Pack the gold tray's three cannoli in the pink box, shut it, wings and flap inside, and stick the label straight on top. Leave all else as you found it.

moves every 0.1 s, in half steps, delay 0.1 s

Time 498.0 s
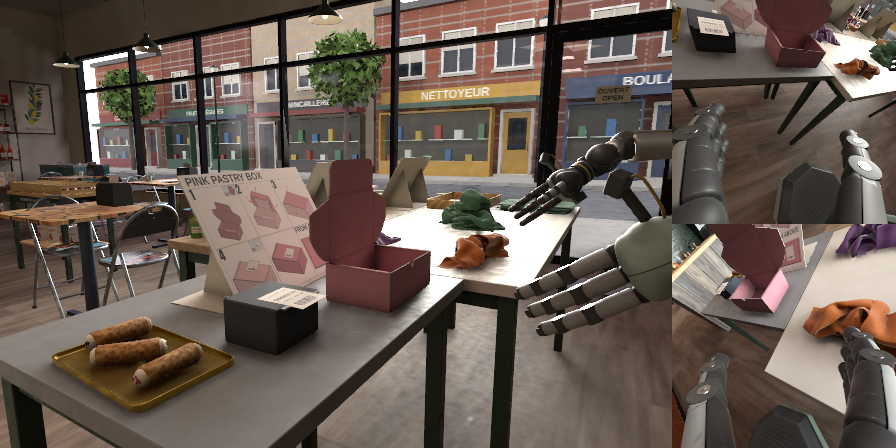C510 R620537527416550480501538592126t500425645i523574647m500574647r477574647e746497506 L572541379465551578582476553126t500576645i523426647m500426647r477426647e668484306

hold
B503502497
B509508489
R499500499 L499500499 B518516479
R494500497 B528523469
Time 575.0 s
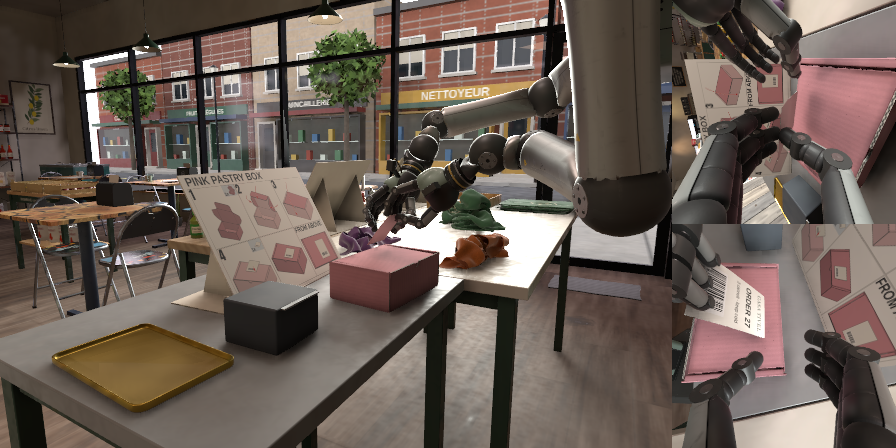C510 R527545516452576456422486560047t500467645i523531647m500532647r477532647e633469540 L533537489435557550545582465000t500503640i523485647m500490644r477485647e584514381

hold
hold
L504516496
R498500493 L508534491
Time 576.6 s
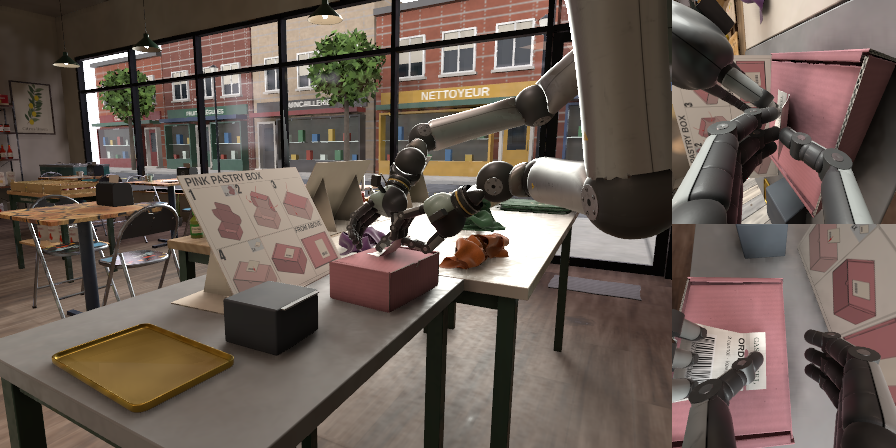C510 R517553502453576455421487560047t500467644i523531647m500532647r477532647e622475533 L536550486435557549546582465000t500503641i523485647m500490644r477485647e585514376

Lt500507501i500497499m500497499r500497499
Lt500506501
Lt500506501
Lt500507501i500496500m500497499r500496500
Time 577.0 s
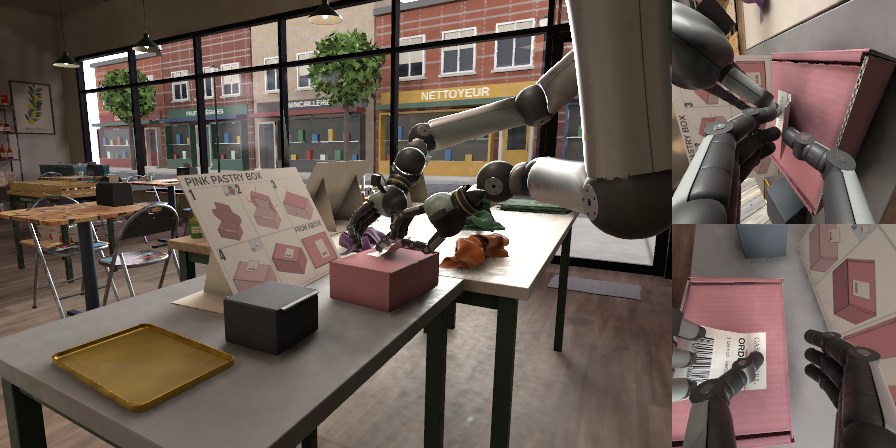C510 R517553502453576454421487560047t500467645i523531647m500532647r477532647e622475532 L537550486435557549546582465002t500507641i523483646m500488643r477483646e585514376

Rt500498501 Lt500507501i500495500m500497499r500496500
Lt500507501i500495501m500496500r500495500
Lt500505501i500495501m500495501r500495500
Rt500498501 Lt500501501m500495501
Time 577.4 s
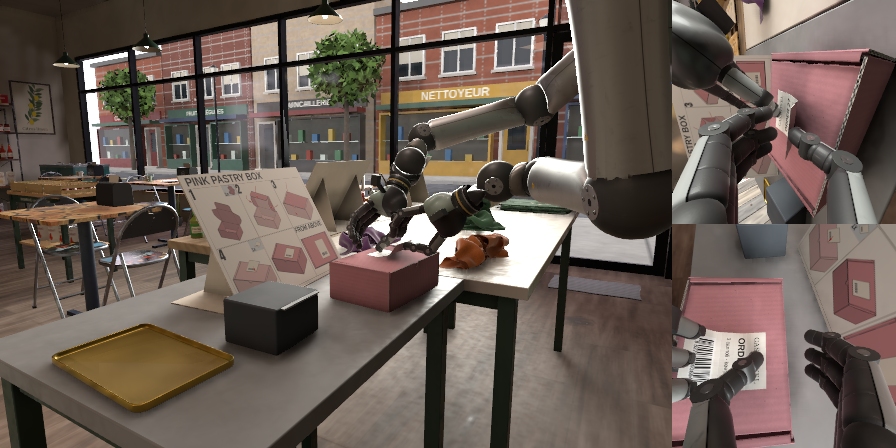C510 R517553502453576454421487560047t500467645i523531647m500532647r477532647e622475532 L537550486435557549546582465013t500515642i523478646m500484642r477479646e585514376

Lt500496500m500495501
Lm500495501
Lt500495500m500495500
Rt500497501 Lt500494500m500496500
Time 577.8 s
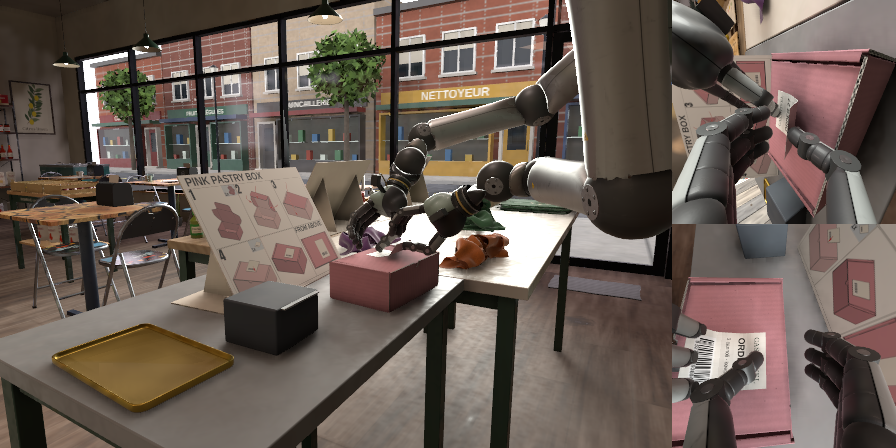C510 R517553502453576454421487560047t500467645i523531647m500532647r477532647e622475532 L537550486435557549546582465016t500512643i523476647m500479644r477476646e585514376

Lt500494499m500496500
Lt500496499
Lt500499499
Lt500503499
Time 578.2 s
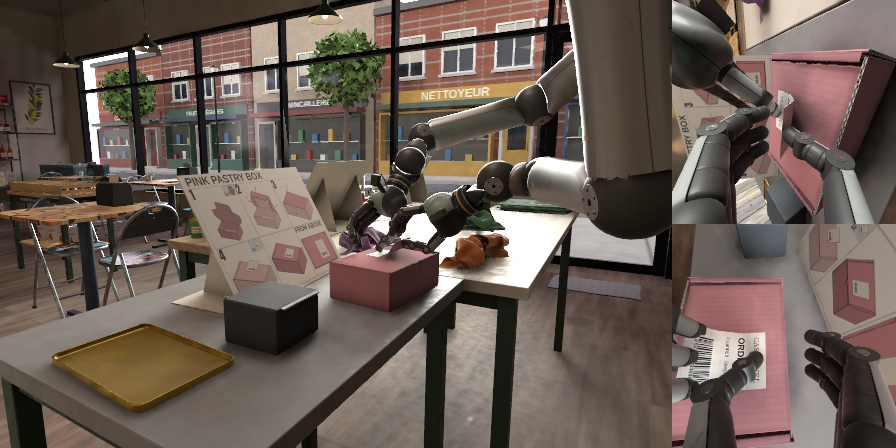C510 R517553502453576454421487560047t500467645i523531647m500532647r477532647e622475533 L537550486435557549546582465015t500507642i523476647m500475644r477476646e585514376

L503498497t500504499
Lt500504499
Rt500497500 L504498496t500505500
Lt500505501
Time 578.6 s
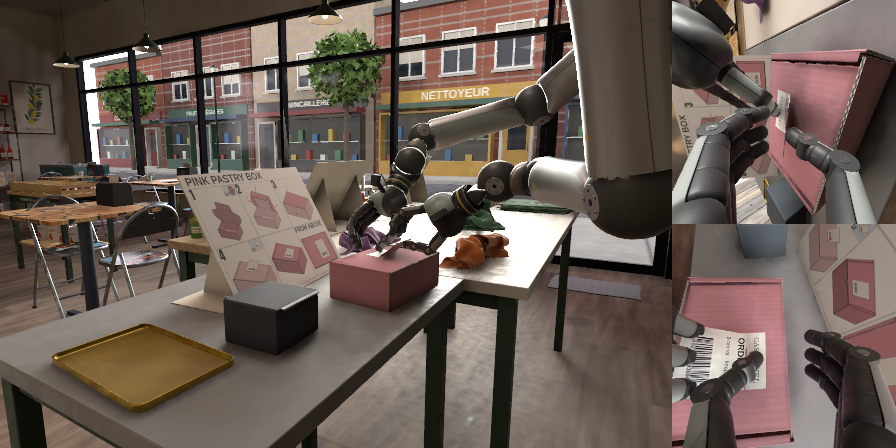C510 R517553502453576454421487560047t500467645i523531647m500532647r477532647e622475533 L537550485435557549546582465019t500511641i523476647m500474644r477476646e585514376

L504498496t500504501
Lt500500502
L504496496t500497501
Lt500497502
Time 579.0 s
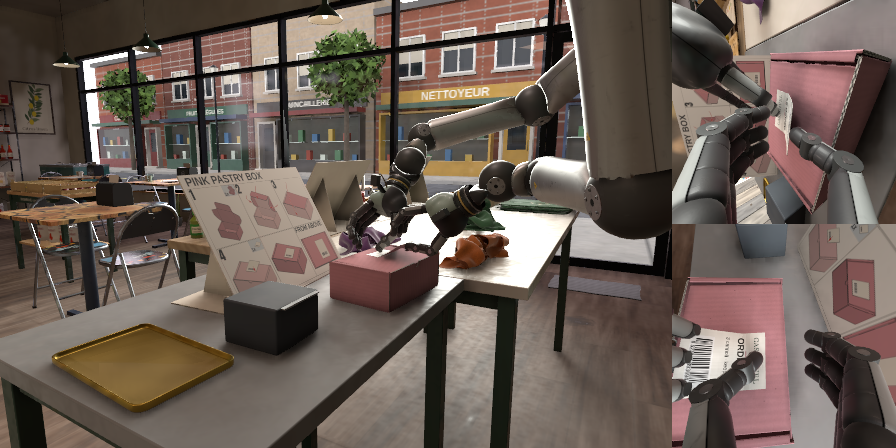C510 R517553502453576455421487560048t500466645i523531647m500532647r477532647e622475532 L537549485435557549546582465023t500515643i523476647m500474644r477476646e585514376

L504498496t500495500
L504498496t500493499
L504498496t500492497
Lt500494497
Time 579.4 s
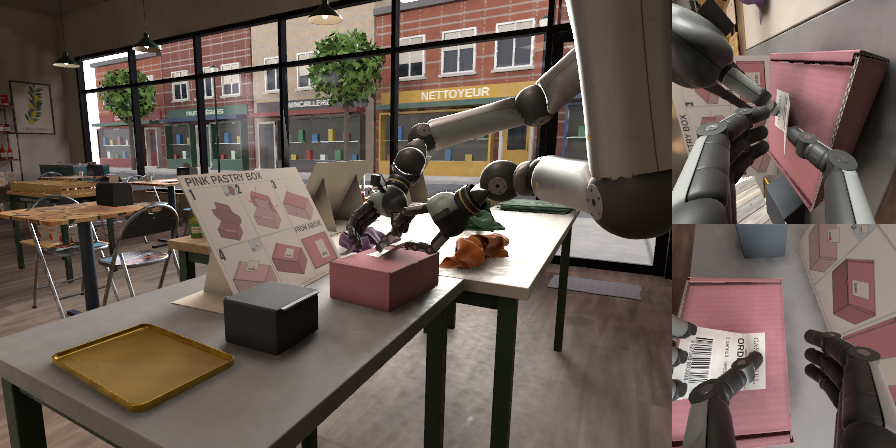C510 R517553502453576454421487560048t500466645i523531647m500532647r477532647e622475533 L538549485435557549546582465020t500511644i523476647m500474644r477476646e585514375

L505496494t500499498
Rt500498501 L505496494t500503499
L505496494t500504499
Rt500499501 L507498495t500504499
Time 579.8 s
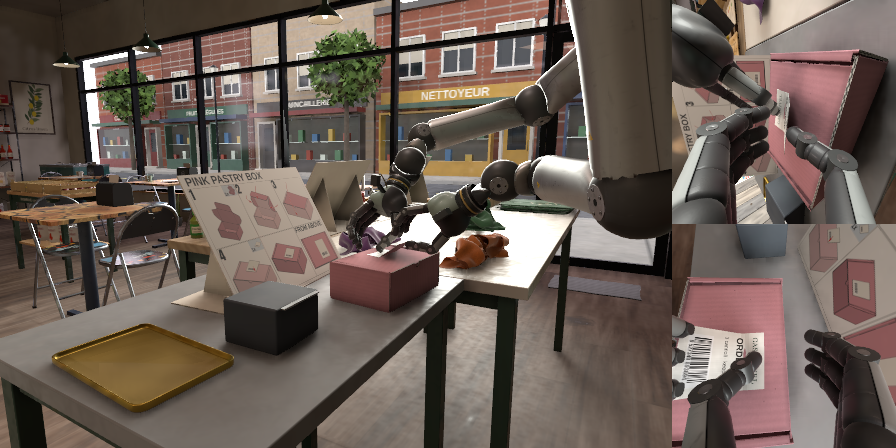C510 R517553502453576454421487560049t500465645i523531647m500532647r477532647e622475533 L538549484435557549546582465021t500513644i523476647m500474644r477476646e586514375

L507498495t500502498
L507498495t500498498
Rt500500501 L505498494t500497499m500499501
Lt500498501m500501501
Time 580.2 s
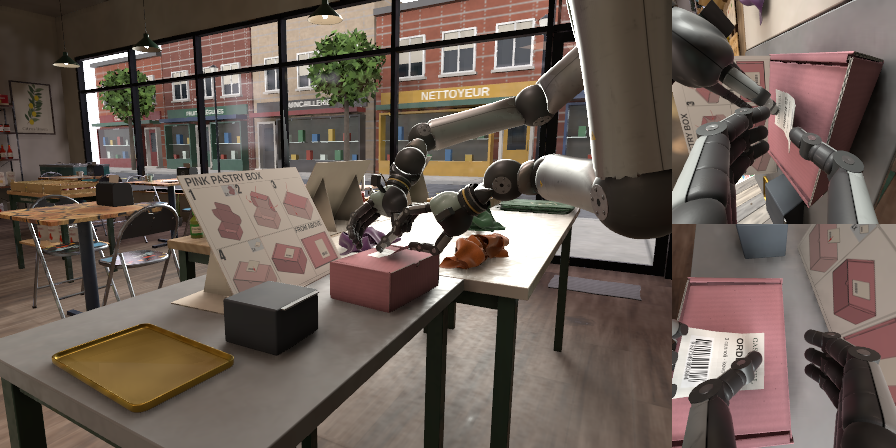C510 R517553502453576454421487560049t500465645i523531647m500532647r477532647e622475533 L539549484435557550546582465023t500515642i523476647m500474644r477476646e586514375

L501500496t500500502
L501498496m500502501
L503498497t500501502m500501501
L503498497m500500501
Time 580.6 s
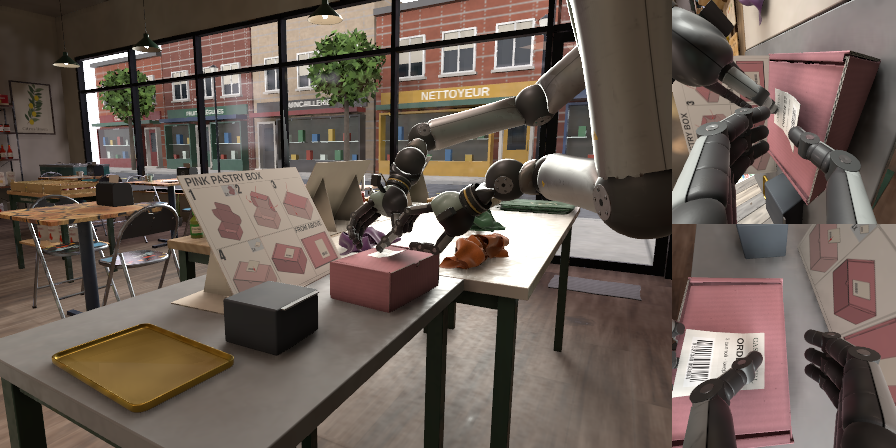C510 R517553502453576454421487560048t500466645i523531647m500532647r477532647e622475532 L540549483435557549546582465022t500514644i523476647m500475645r477476646e587513374

L503498497m500499501
L503498497m500499501
Rt500501500 L503498497
L501498496
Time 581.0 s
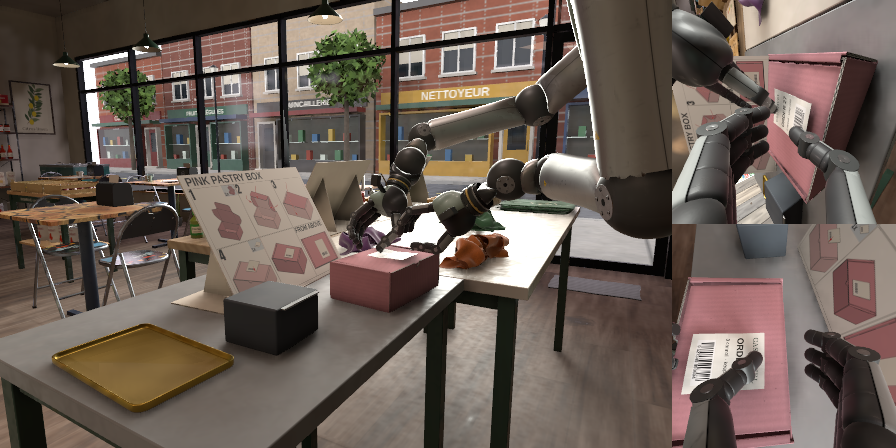C510 R517553502453576454421487560048t500466645i523531647m500532647r477532647e622475532 L541549483435557549546582465023t500515645i523476647m500474646r477476646e587513374

L501498496
L503498497
L503498497
hold
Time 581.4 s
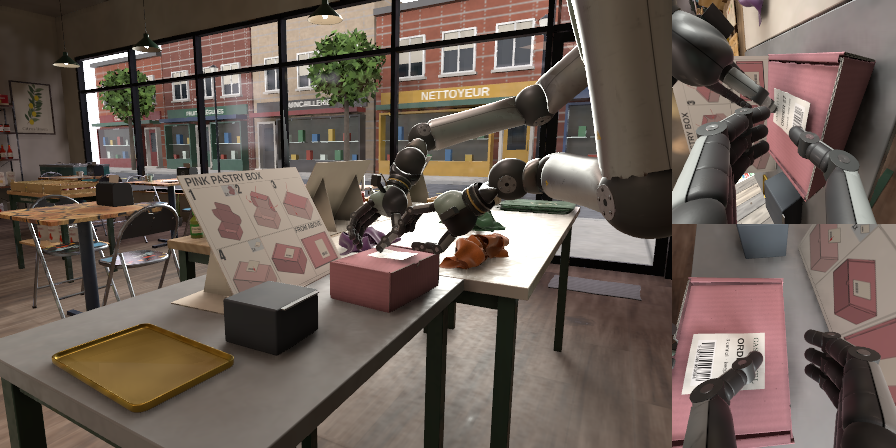C510 R517553502453576454421487560048t500466645i523531647m500532647r477532647e622475532 L541548482435557549546582465023t500515645i523476647m500474646r477476646e587513374

L500500497
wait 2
R519502485514500515500e549512511 L515486474507500495500
R537496471523500528500e592522517 L531474447514500491500
R553498459520500526500t500499500e593524510 L530464422522500485500
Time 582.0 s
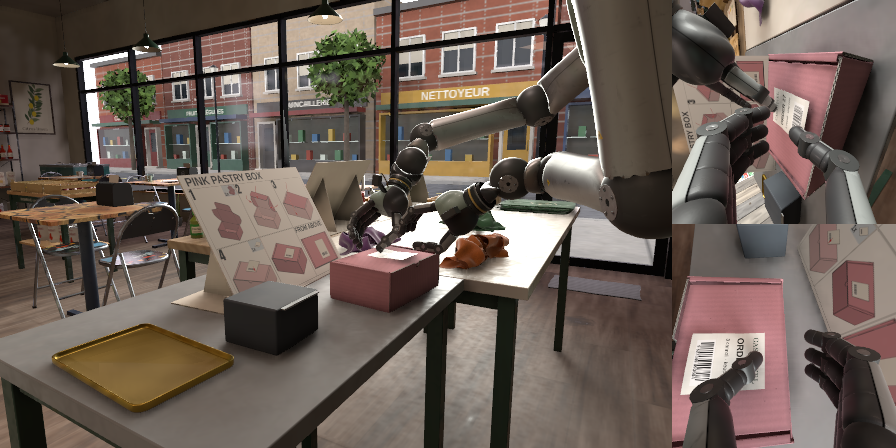C510 R518553501450575457422482559046t500468645i523532647m500532647r477532647e626475534 L542547480436558551547582467023t500515645i523476647m500474646r477476646e588513371

R555498453514502518500t500496500e577520504 L517458406529500480500e457470371
R548500452509500511500t500495501 L500460401531500477500
R535504451506500505500t500494501 L487464403533500475500
R501502463503500503500t500494501 L484468419528500477500
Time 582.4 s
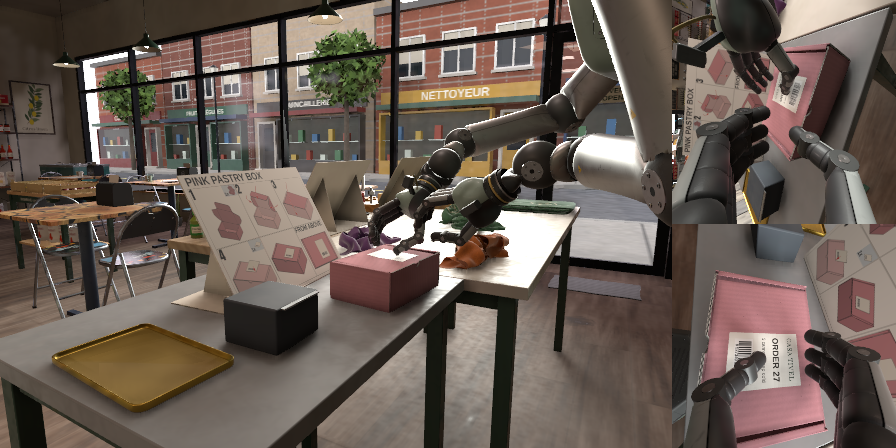C510 R529552492439571465426465557045t500469644i523532647m500532647r477532647e643479535 L547539462444555561558579482023t500515645i523476647m500474646r477476646e581506344

R469502478 L488474433523502483500
R453502504 L492482452516500488500
R451502528t500496501 L494488468511500491500
R453502544 L499492483507500495500
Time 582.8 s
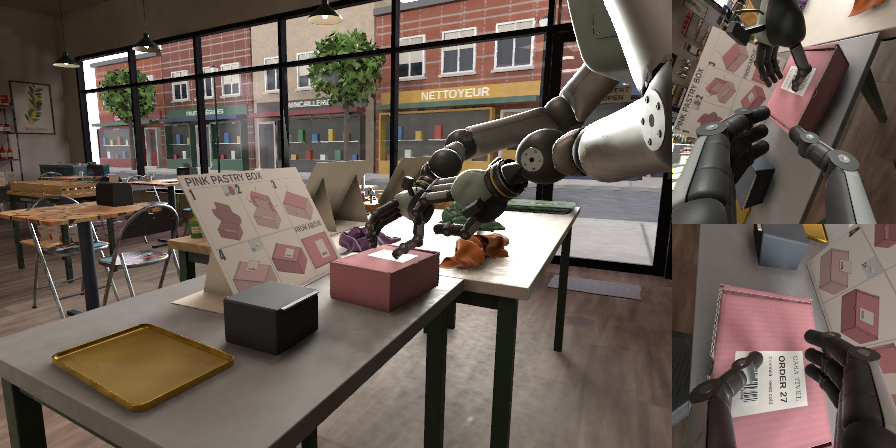C510 R524551488439571465426463556048t500466645i523532647m500532647r477532647e639481533 L544533447451551571569572496023t500515645i523476647m500474646r477476646e564493324

R460502548t500498500
R490504553e492486509
R524504551t500500499e525486517
R546504541t500500501e543490517
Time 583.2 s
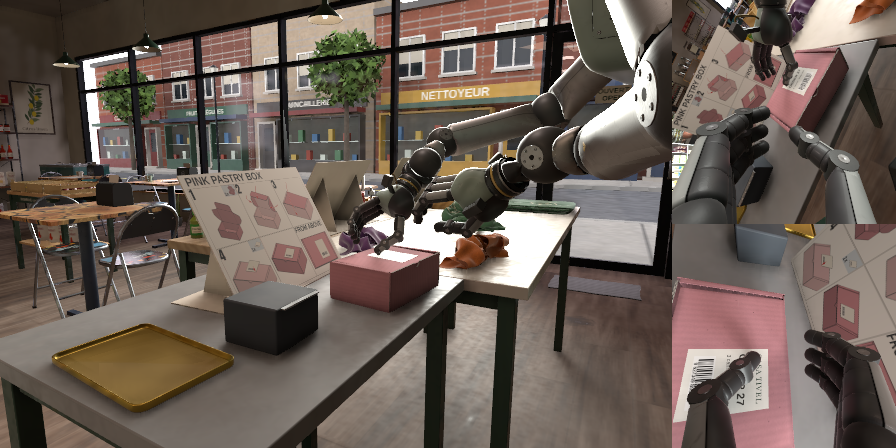C510 R516551497439571465426464556050t500464645i523532647m500532647r477532647e632479533 L544532445452550572571571498023t500515645i523476647m500474646r477476646e561490321

R554504521t500500501e549494514
R555504495e550500510
R555506471e548504503
R554506460e548506500
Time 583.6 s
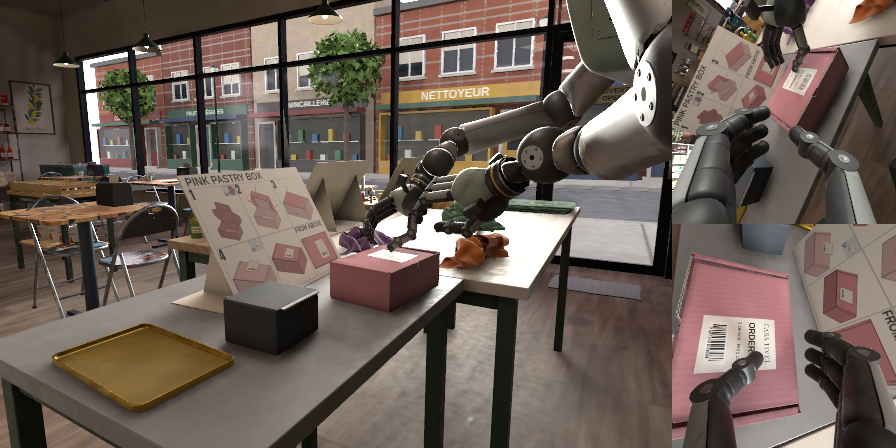C510 R526551502438571466426463556047t500467645i523532647m500532647r477532647e642477537 L544532445452550572570571498023t500515645i523476647m500474646r477476646e561490321

R553500462e545504500
R542480471e536494505
R530458484t500496500e529482513
R540442501t500499500
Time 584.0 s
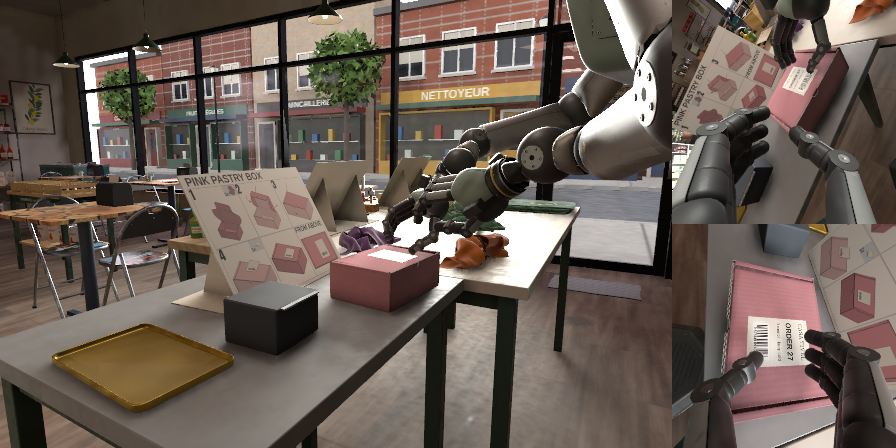C510 R536550495439571466426463556048t500466645i523532647m500532647r477532647e651478537 L544532445452550572570571498023t500515645i523476647m500474646r477476646e561490321

R560440514t500501500
R576440523 L501498499
R578442527
R575446527
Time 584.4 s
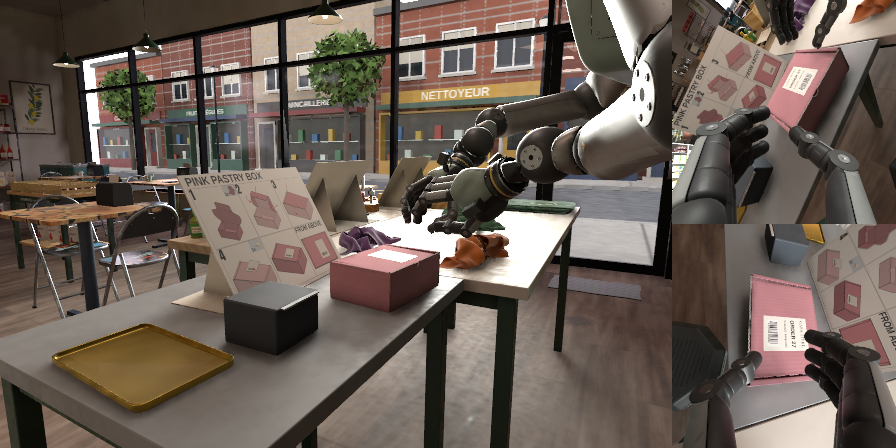C510 R548538497438571466426463556049t500466645i523532647m500532647r477532647e664470541 L544532446452550572571571498023t500515645i523476647m500474646r477476646e561490321

R565454523
R556462518
R546466514
R533474511
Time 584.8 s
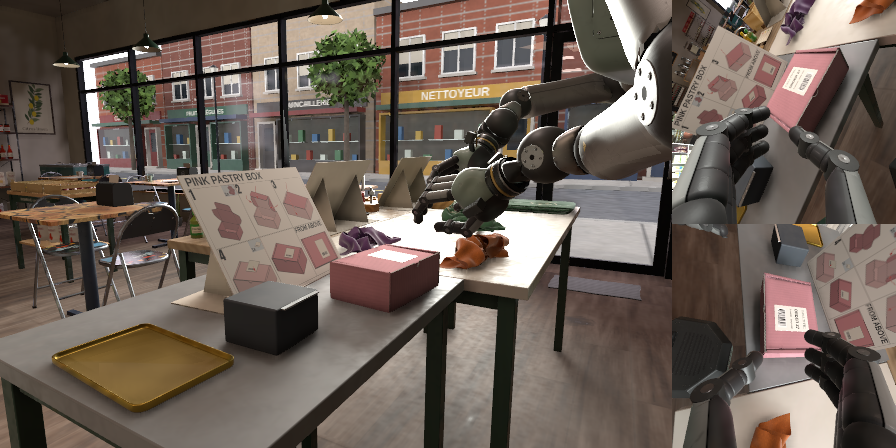C510 R563527503438571466426463556048t500466645i523532647m500532647r477532647e679459543 L544532446452550572570571498023t500515645i523476647m500474646r477476646e561490321

R523482507
R511492502
hold
R501498499
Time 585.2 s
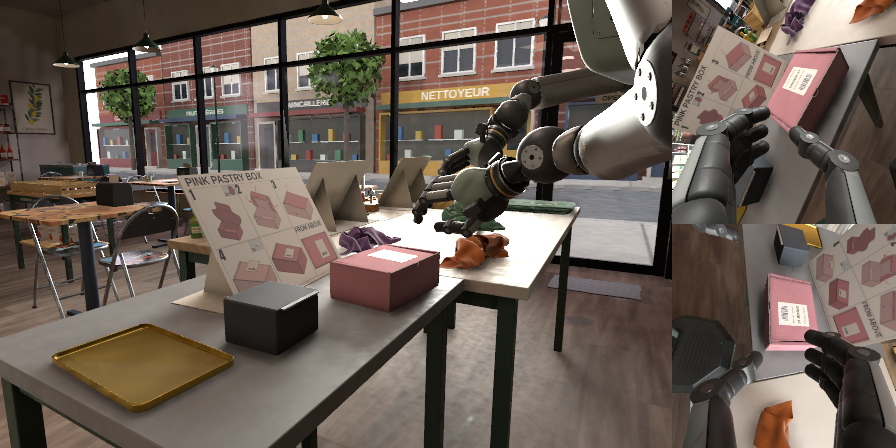C510 R568523505438571466426463556048t500466645i523532647m500532647r477532647e685455542 L544532446452550572570571498023t500515645i523476647m500474646r477476646e561490321

hold
hold
hold
R500500497
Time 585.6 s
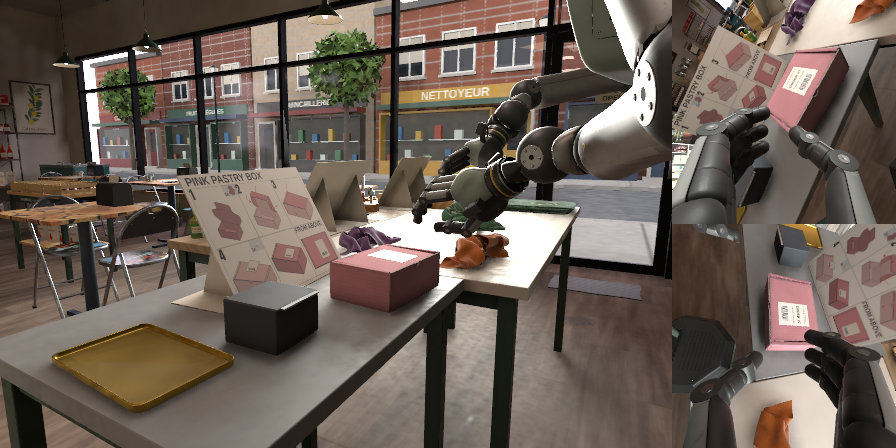C510 R568523505439571466426463556048t500466645i523532647m500532647r477532647e685455542 L544532446452550572570571498023t500515645i523476647m500474646r477476646e561490321

hold
hold
hold
hold
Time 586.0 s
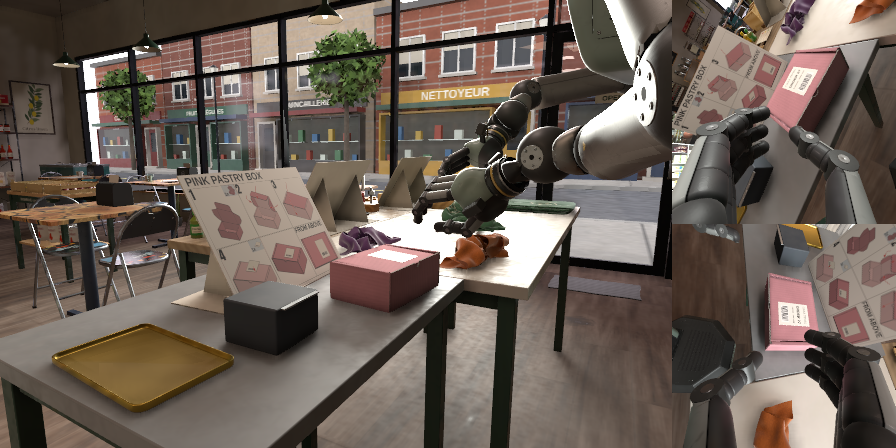C510 R568524505439571466426463556048t500466645i523532647m500532647r477532647e685455542 L544532446452550572570571498023t500515645i523476647m500474646r477476646e561490321

hold
